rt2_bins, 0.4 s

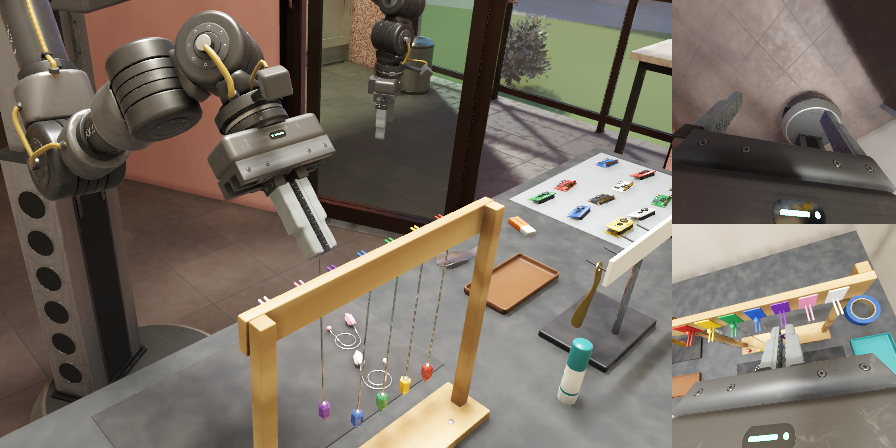R 606 -536 298, 61 -38 -70, -53 -85 0, 6. L 508 378 80, 0 0 -100, 0 -100 0, 110. Base. Camera 746 -1027 609, -21 84 -49, 96 26 4

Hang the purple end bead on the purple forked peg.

0 131 127 129 128 128 128 254 128 128 128 128 128 128 0 128 128 128
